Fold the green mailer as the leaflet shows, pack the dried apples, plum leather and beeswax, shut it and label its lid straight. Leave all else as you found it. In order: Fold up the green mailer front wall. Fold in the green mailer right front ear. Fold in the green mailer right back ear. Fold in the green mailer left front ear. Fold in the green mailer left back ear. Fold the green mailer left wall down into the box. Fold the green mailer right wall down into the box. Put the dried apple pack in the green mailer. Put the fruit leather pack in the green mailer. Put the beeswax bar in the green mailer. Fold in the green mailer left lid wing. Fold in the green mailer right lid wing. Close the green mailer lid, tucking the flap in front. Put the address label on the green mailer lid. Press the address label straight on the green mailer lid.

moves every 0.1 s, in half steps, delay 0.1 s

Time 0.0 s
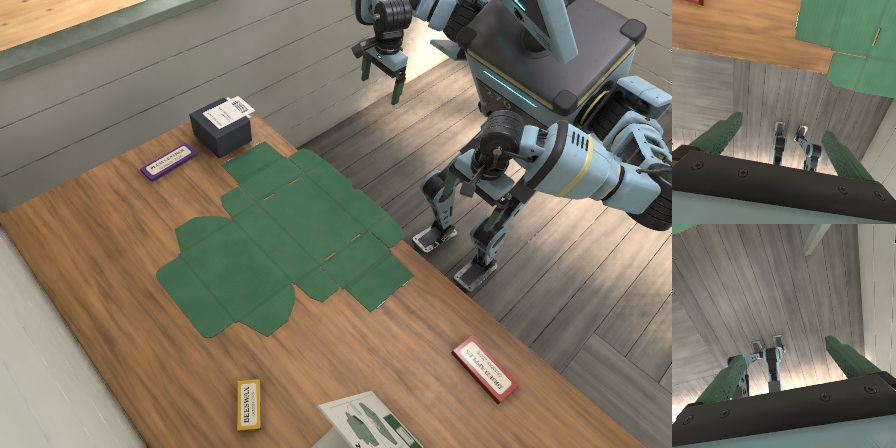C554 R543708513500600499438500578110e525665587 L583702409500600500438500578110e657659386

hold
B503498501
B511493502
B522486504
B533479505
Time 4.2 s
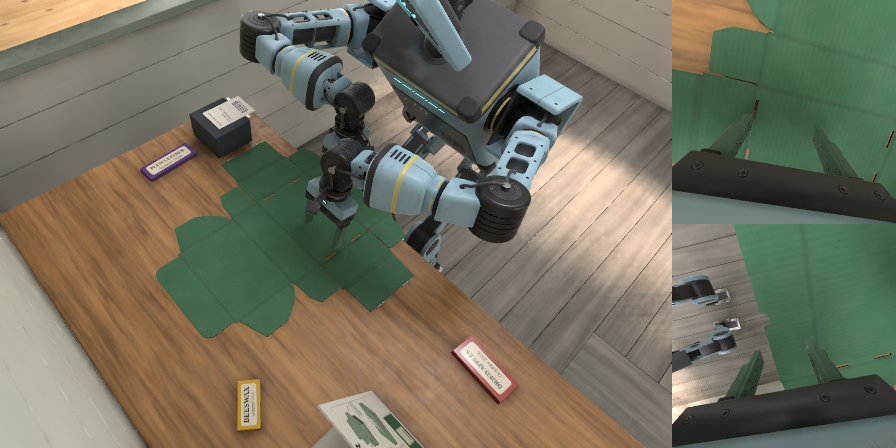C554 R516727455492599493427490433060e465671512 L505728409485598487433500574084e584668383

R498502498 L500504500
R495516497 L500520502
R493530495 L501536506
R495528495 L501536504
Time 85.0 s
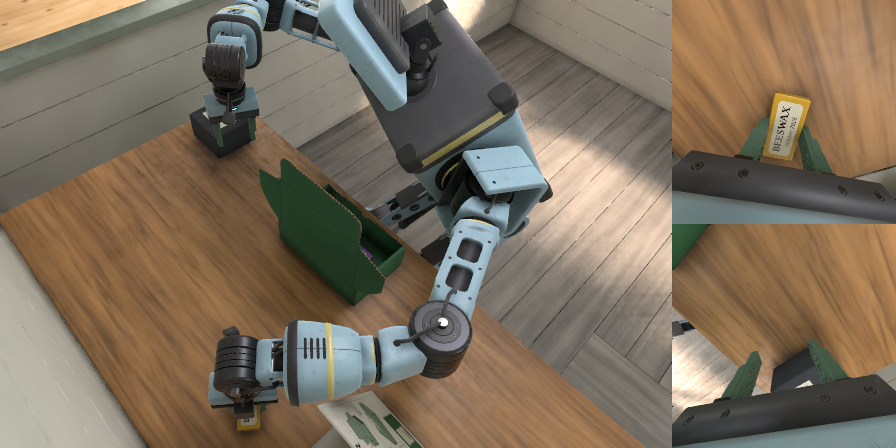C554 R453706459500600500405500468066e467663533 L473735313500600500600500510041e550677323

L500462500500500500490
L500438500e498474502
L500428500e499466504
L500450500
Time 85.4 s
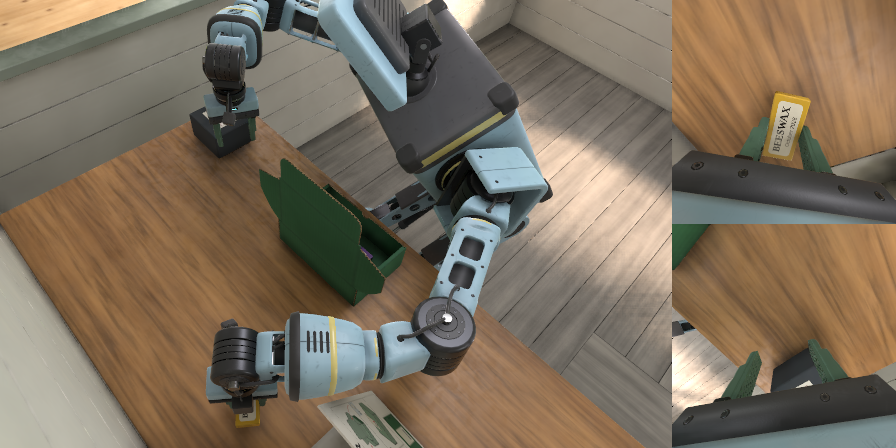C554 R453706459500600500405500468066e467663533 L473723313500600500600501510041e550672323

L500484500
hold
L500500500
R503500505 L499496504500498500500
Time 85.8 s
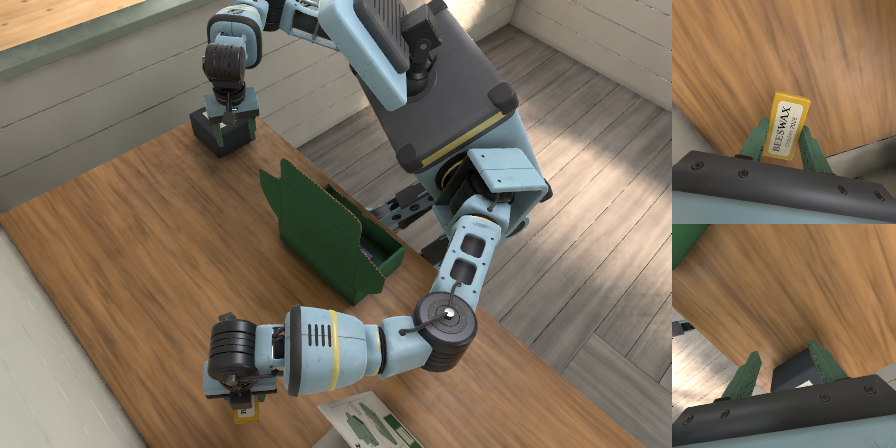C554 R453706459500600500405500468066e467663533 L473721313500600500600500510041e550671324

R517500533 L497480525500496500500
R533500563 L496464550500494500500
R540498576 L494456564500492500500
R540498578 L494454564500490500500
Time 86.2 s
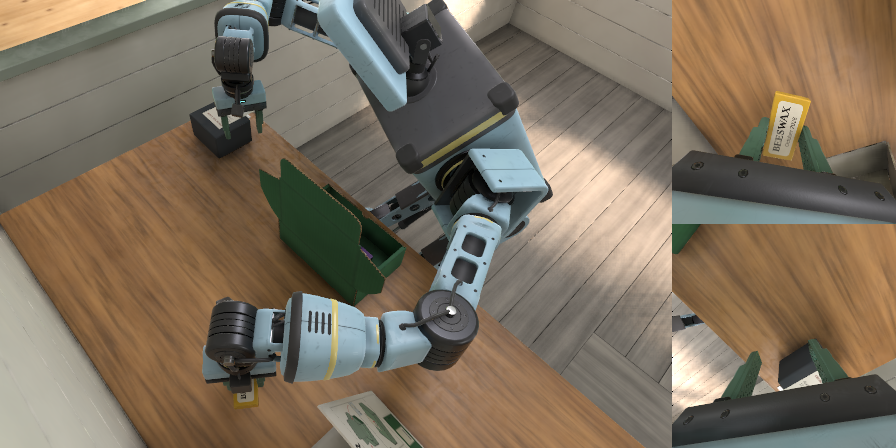C554 R459706470500600500405499468066e470664545 L472715322500600500599500514041e549669324

R540500578 L494456562502492500500
R539500572e533502571 L493460558502492500500e488476511
R523498544 L497476535
R509500516 L500492512
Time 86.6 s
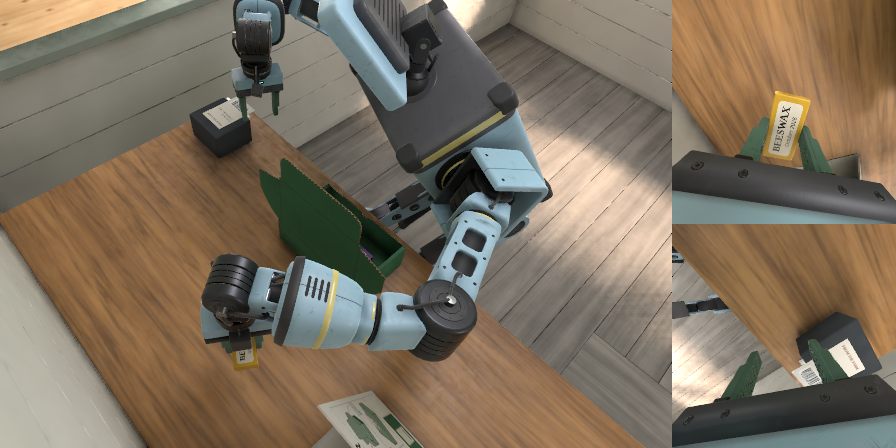C554 R466706484499600500405499468066e476665559 L471706334500600500598500520041e547664326

L500502498
hold
B499500501
B494498508
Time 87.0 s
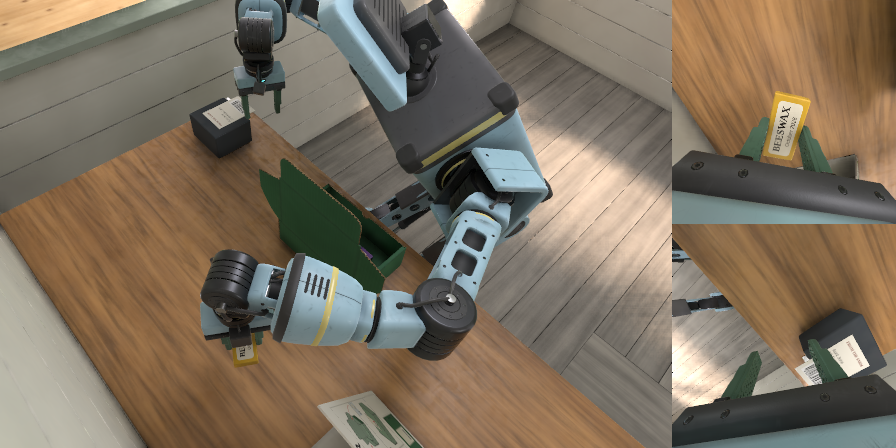C554 R466706484500600500405500468066e476665559 L471707333500600500598500520041e547664326

B485495522
B474492537
R504496501 B465489550
B458487560
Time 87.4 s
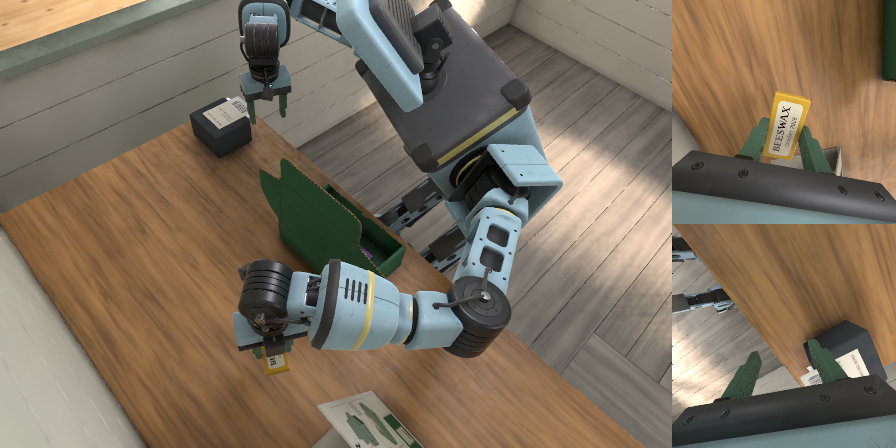C554 R474706478500600500409500459066e475665553 L493707328500600500596500529041e570664329

B453484568
B451483571
B452484570
B454485567
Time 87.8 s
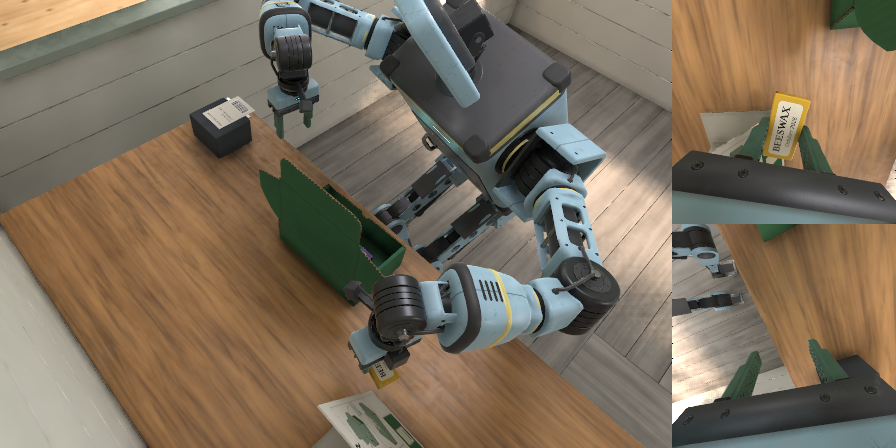C554 R489706468500600500418500443066e476665544 L536707325499600500589500547041e605664338

L498500500500500498500 B460487559
L498500500 B468489548
B477492535
B487496519
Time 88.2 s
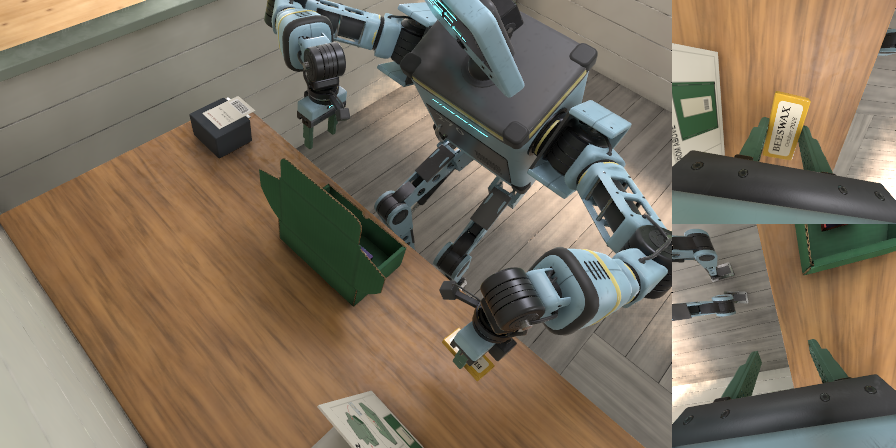C554 R505706462500600500429500429066e479665533 L576706330500600500579500561041e647664357

hold
hold
hold
hold
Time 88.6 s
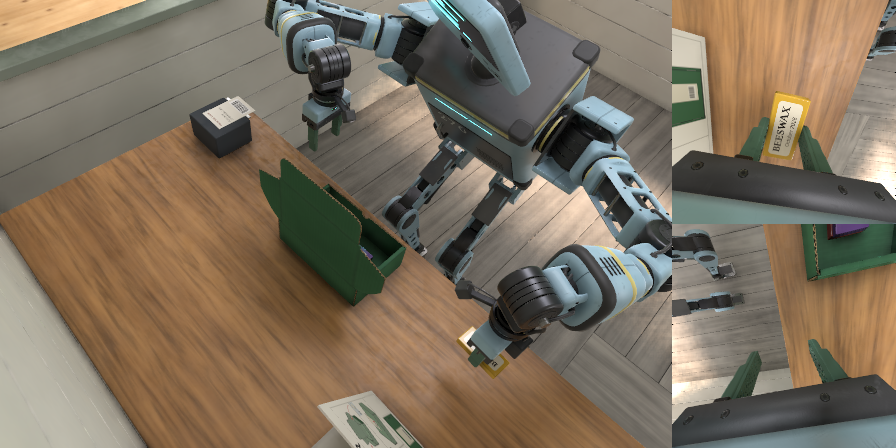C554 R505706461500600500430500428066e480665532 L578707329500600500578500562041e649664358

hold
hold
hold
L467500539500498500500
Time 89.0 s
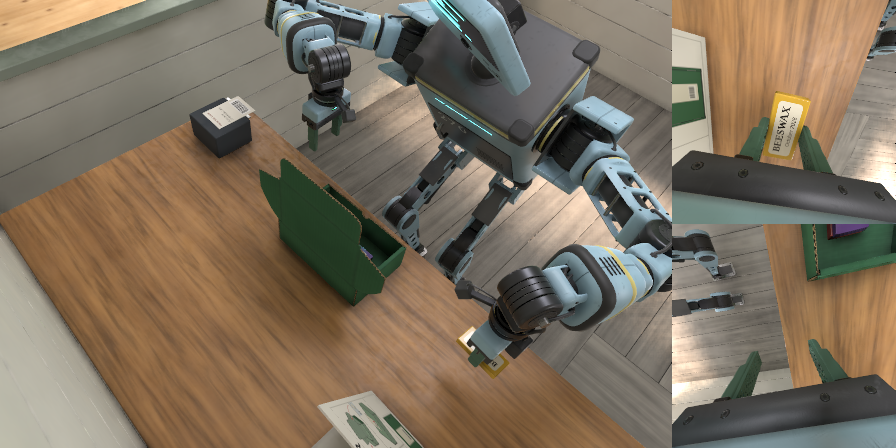C554 R505706461500600500430500428066e480665532 L578707330500600500578500562041e649664358

L434500578
L421500595500498500500e450488506
L421502595500496500500e445486509
L423502595500496500500e433488511
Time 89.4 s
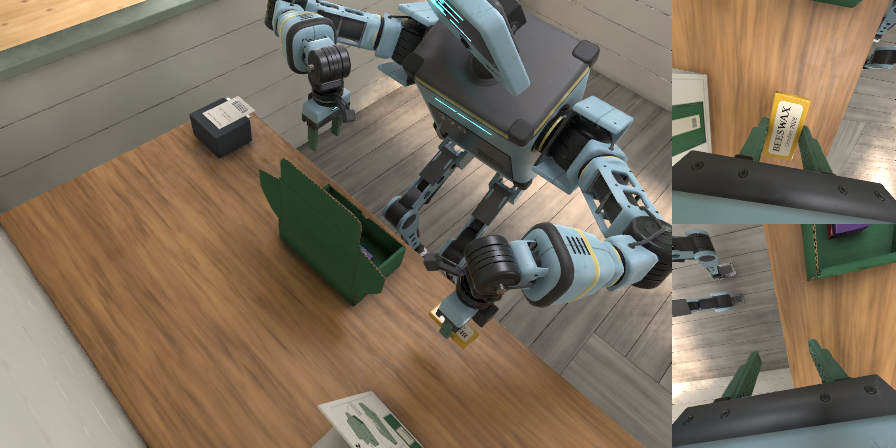C554 R505706462500600500430500428066e480665532 L563707348500600500577500564041e639662359

L421500595500496500500e432490516
L423500593500496500500e427488521
L423502595500496500500e424490525
L423502593500496502500e422492530
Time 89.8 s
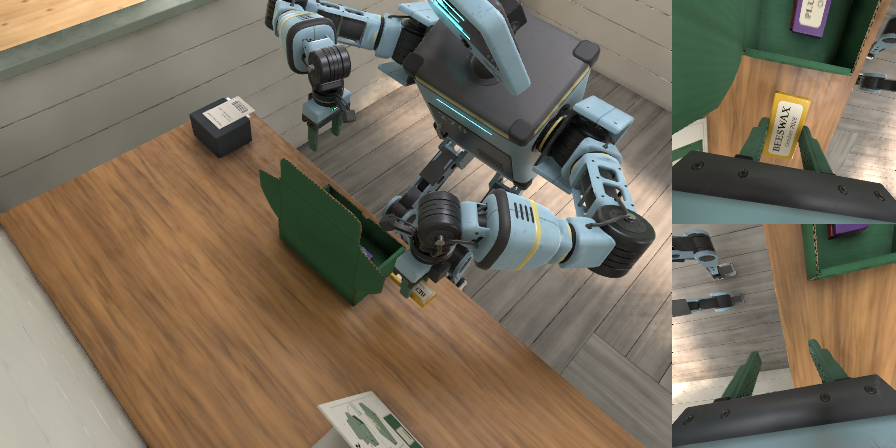C554 R505706462500600500430500428066e480665532 L548707366501600499575500566041e627661362

L423502593500496502500e420492536
L423500593e417496543
L423502593500496500500e416494551
L427510586
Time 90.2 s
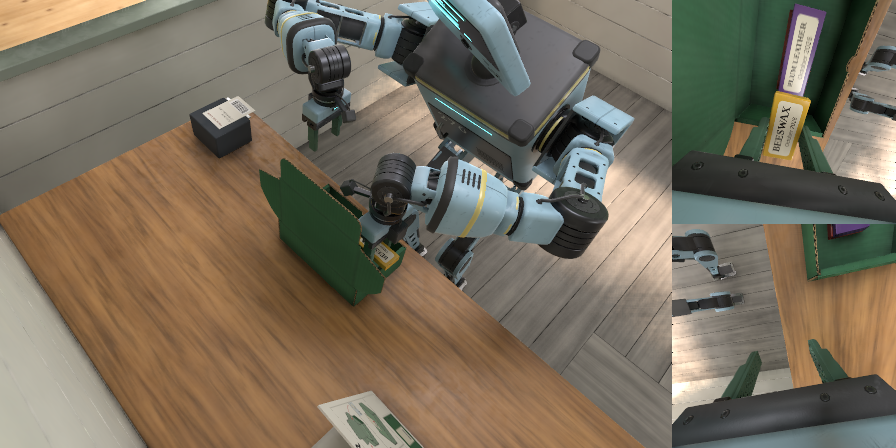C554 R505706462500600500430500428066e480665532 L529708389501600500573500569041e605659373

L436522576500496502500
L452548556
L469568537
L485568517e485526505
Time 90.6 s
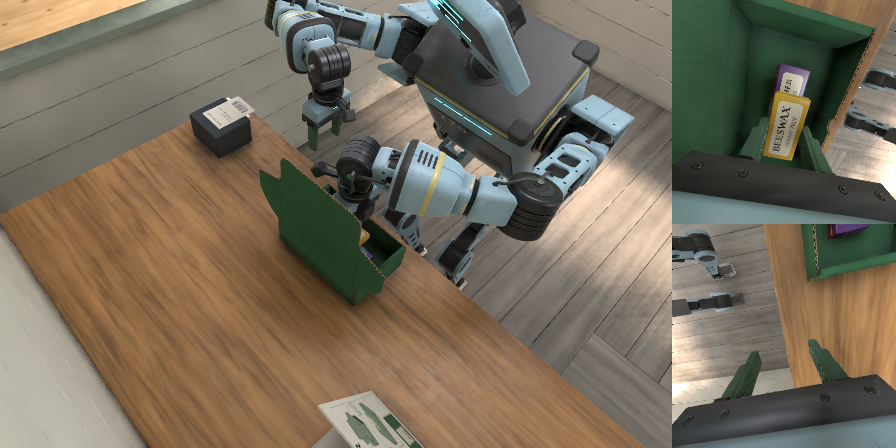C554 R505706462500600500430500428066e480665532 L518717402500600500572500570041e593664380

L496554503e496518499
L502536500e497516496
L502524500500500500517
hold
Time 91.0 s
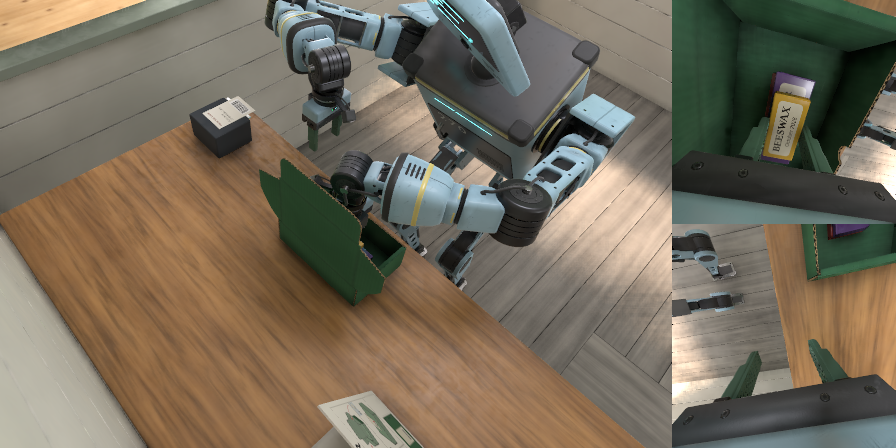C554 R506706462500600500430500428066e480665532 L518726403500600500572500570042e592667380

L500502500
hold
hold
hold
R484494483495500497478 L500474500
